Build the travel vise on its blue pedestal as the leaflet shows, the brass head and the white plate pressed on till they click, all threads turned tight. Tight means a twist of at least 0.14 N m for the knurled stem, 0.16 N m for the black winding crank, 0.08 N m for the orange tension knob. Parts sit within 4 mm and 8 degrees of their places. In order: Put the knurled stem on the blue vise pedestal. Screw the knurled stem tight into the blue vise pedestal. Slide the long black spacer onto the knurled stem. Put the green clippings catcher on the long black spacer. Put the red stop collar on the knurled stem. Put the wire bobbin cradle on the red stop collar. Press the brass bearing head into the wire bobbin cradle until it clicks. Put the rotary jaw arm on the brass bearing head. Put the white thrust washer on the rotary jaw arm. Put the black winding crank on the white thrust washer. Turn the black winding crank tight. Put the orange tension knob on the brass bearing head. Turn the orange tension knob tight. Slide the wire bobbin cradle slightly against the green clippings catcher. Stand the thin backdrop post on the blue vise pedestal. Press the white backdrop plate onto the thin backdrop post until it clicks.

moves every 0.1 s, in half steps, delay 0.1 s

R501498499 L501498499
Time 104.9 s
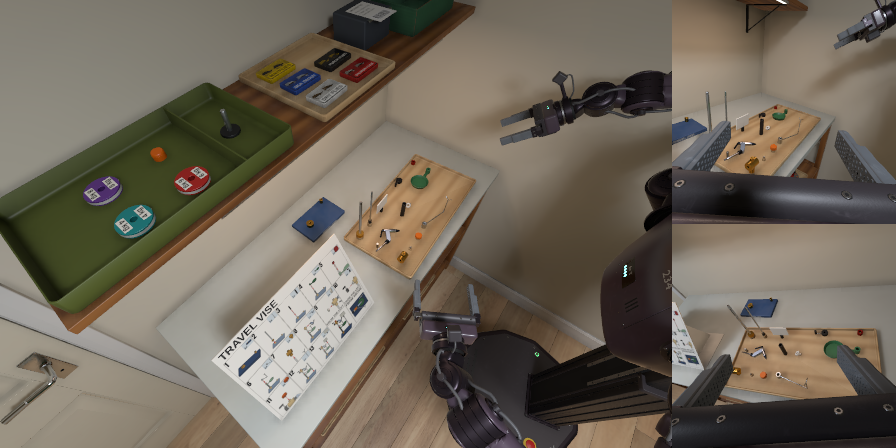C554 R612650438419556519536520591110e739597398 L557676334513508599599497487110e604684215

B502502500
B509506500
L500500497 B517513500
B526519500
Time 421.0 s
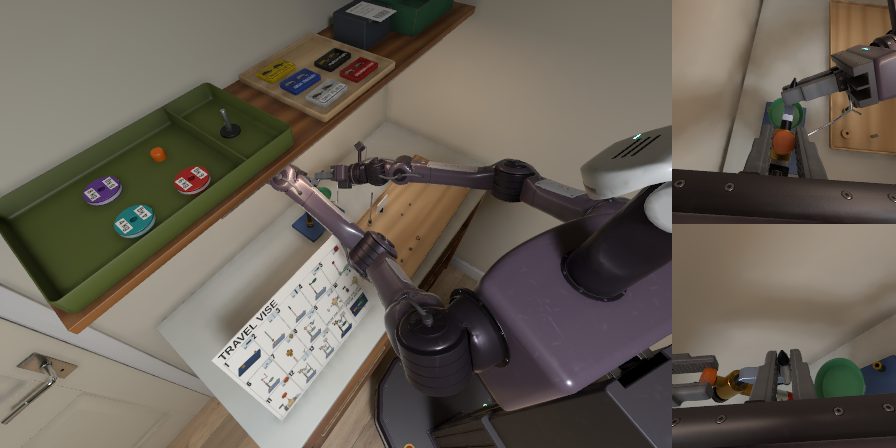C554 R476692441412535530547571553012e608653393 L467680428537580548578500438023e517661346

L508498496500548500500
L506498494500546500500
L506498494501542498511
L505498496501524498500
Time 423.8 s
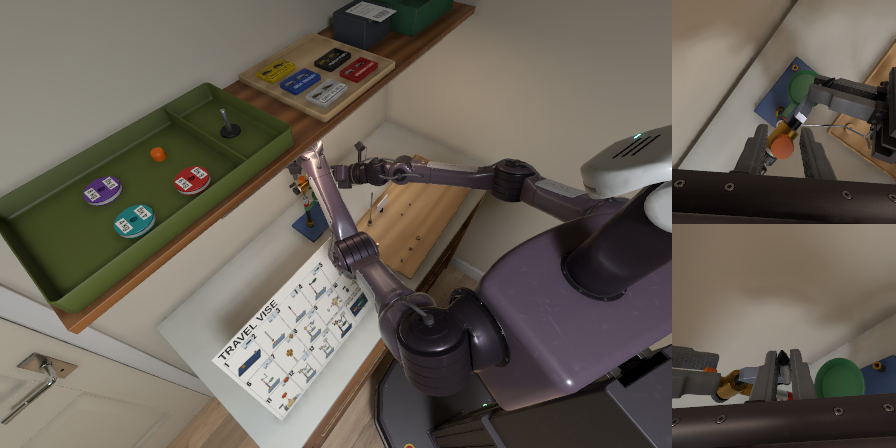C554 R476692441412536530547571553012e608653393 L466681429501598520600500497034e506658344

L496496495500410500500
L496498495499414502500e494466515
L496498495499422502500e500450524
L499496494500452500500
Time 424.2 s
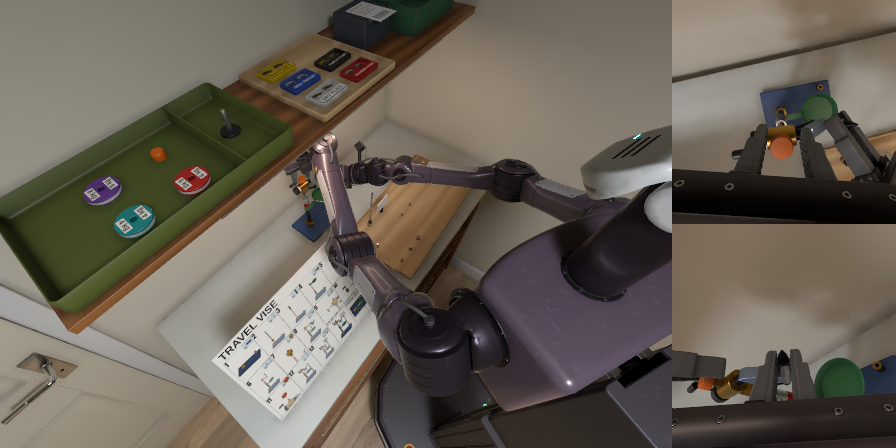C554 R476692441412536530547571553012e608653393 L464681429488598516579500561034e504657344

hold
hold
hold
hold
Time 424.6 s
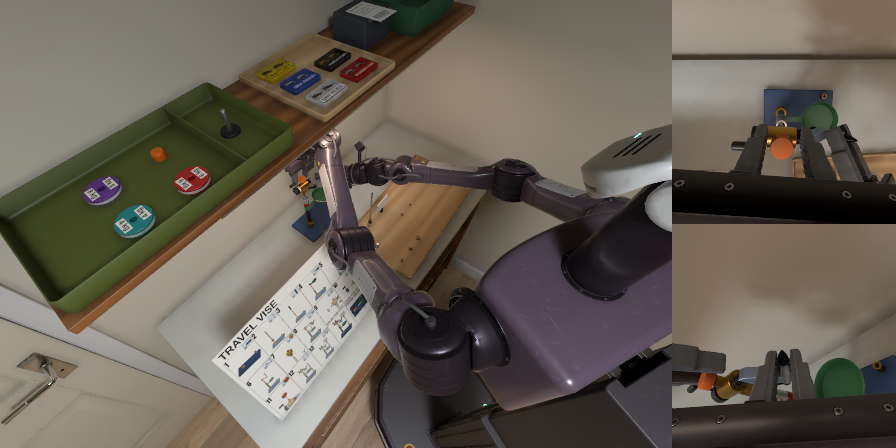C554 R476692441412535530547571553012e608653393 L464681428486598514570500571034e504653346

hold
L506496494
hold
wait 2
L502500497
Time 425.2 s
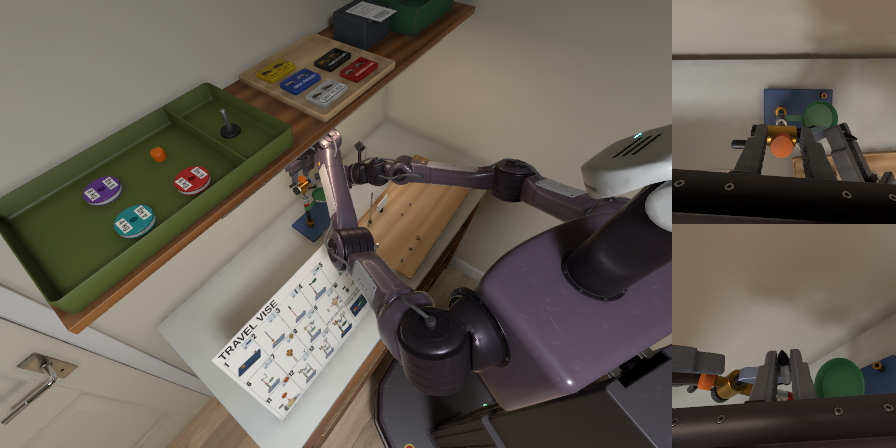C554 R476692441412535530547571553012e608653393 L464681428486598514570500571034e504653345

L502500497499500502467e509484511
Le507482512
hold
hold
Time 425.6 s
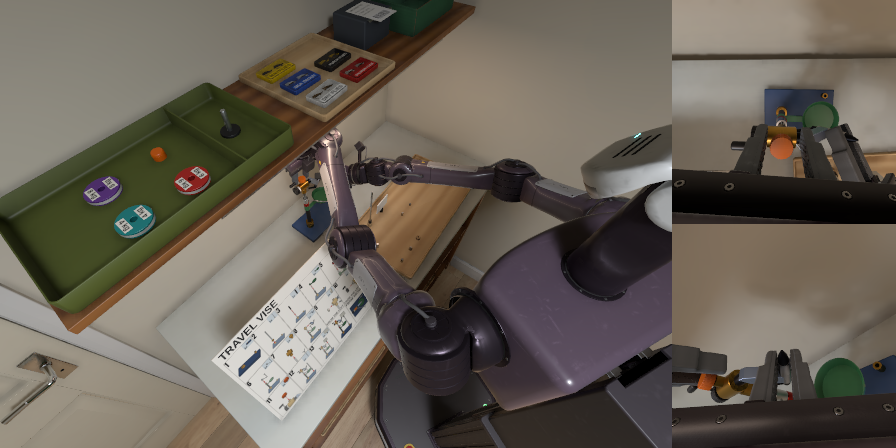C554 R476692441412535530547571553012e608653393 L464682428486598514571501571034e504652346

hold
hold
L503496495502502501500
L504496498502522501500e508494506
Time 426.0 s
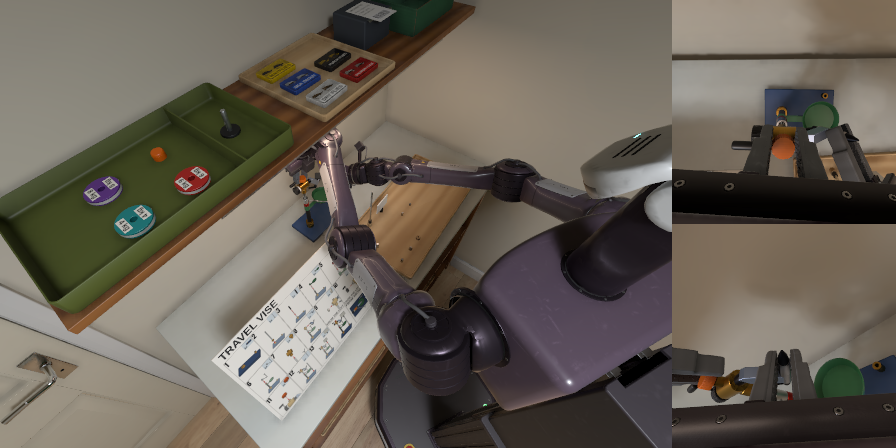C554 R476692442412535530547571552012e608653393 L464681428486598514571501571023e504652346

L507496500500546500500
L510498500500566500500
L510496500500580500500
L511496498500588500500
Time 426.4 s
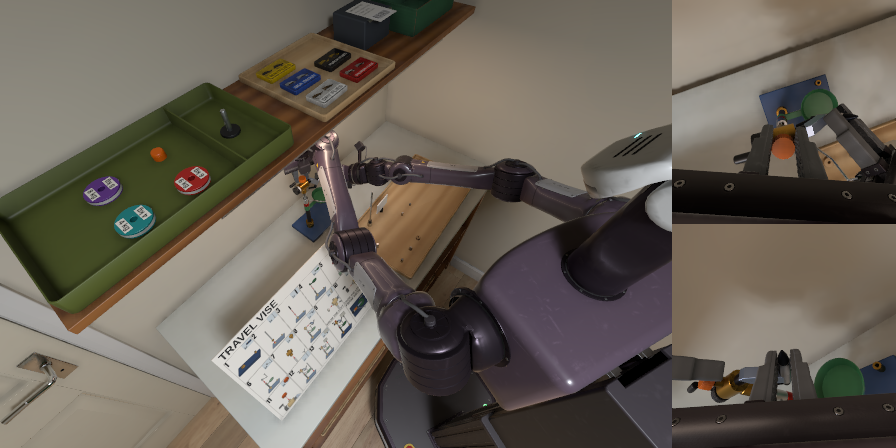C554 R476692441412535530547571553012e608653393 L465682429492598518593501537023e505654345

L511496498503588499500
L512496496503588499500
L512496496500588500500
L511496495500586500500
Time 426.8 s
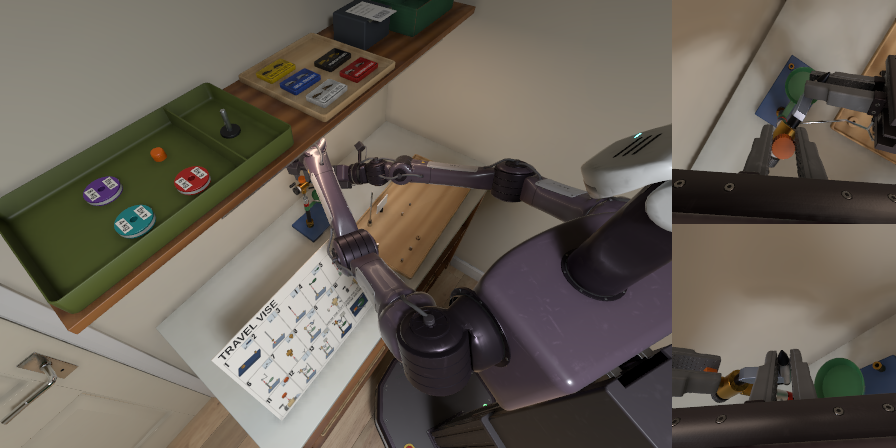C554 R476692441412535530547571553012e608653393 L467682429506598519595500470023e506657345

L512496493501586498500
L510496492503588499500
L509496490502588501500
L509496490500586500500
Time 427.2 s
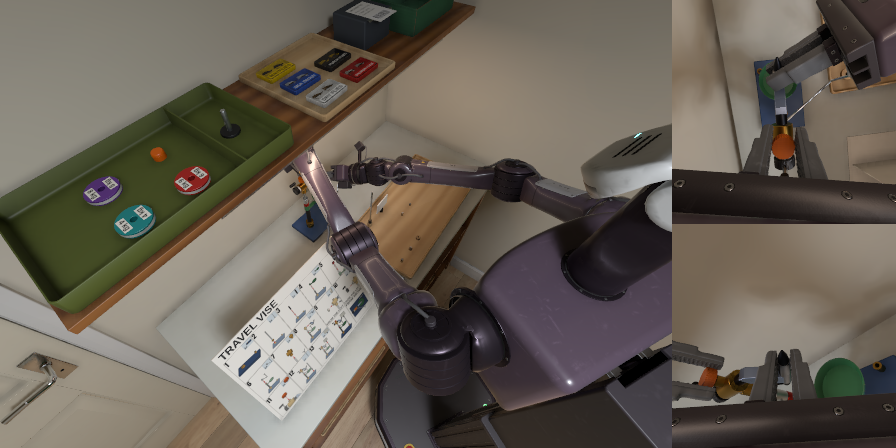C554 R476692441412535530547571553012e608653393 L468682428517598511555500417022e506653346

L507496490500586500500
L505496489501584498500
L504496491501574498511
L504496493503544499500
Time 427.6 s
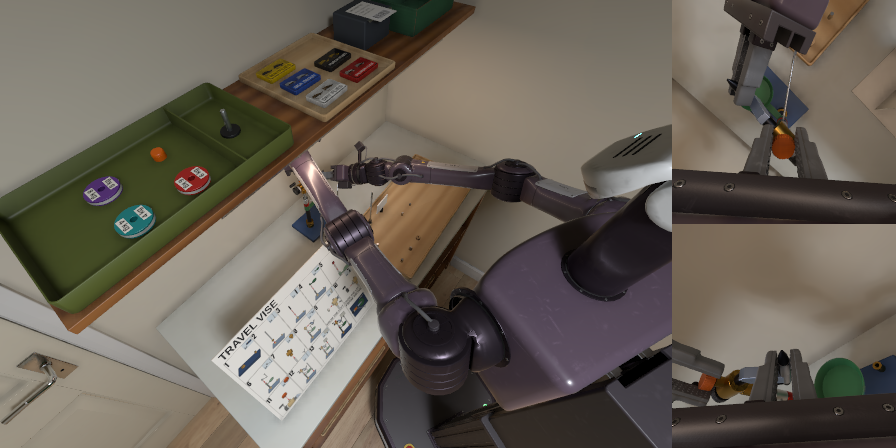C554 R476692441412535531547571553012e608653393 L469681426521598498493499400022e503644348

hold
L505496496502502501500
hold
hold
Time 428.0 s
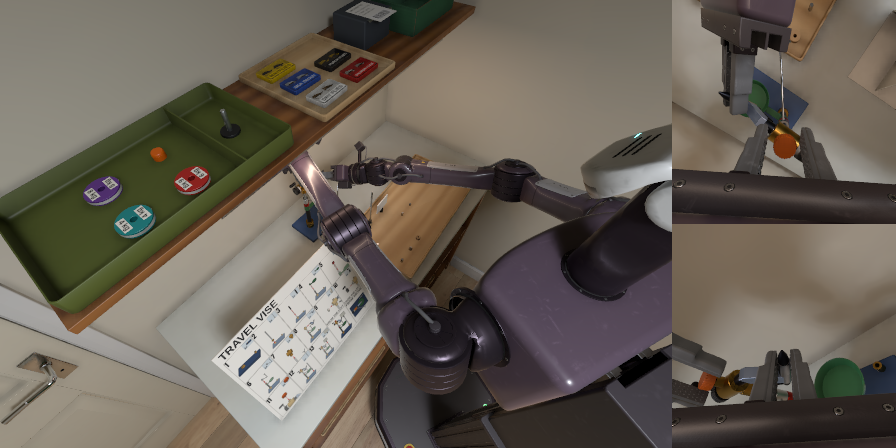C554 R476692441412535530547571553012e608653393 L469681426520598496479500402033e501640349

L504500493502494501500
L505498496500476500500
L506498499500454500500
L506498499500434500500
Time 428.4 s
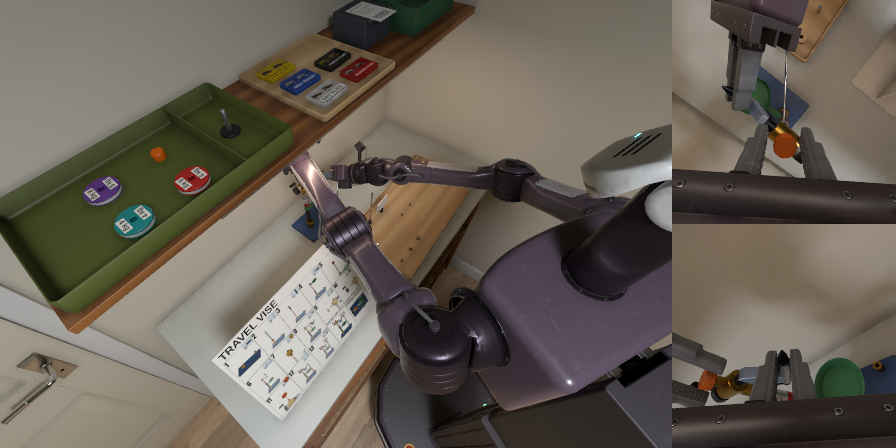C554 R476692441412535530547571553012e608653393 L468681427521598499492500400033e502642349

L506498502500420500500
L502498504499414502500
L499498504499414502500
L499498502500414500500
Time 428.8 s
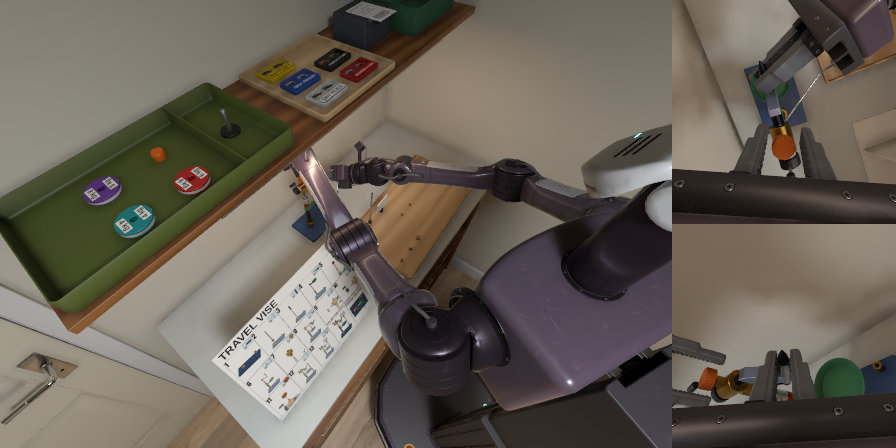C554 R476692441412535530547571553012e608653393 L468681428517598510552500414033e505650347

L499498502500414500500
L496498502501414503500
L496498499499414502500e499508497
L497498498500414500500
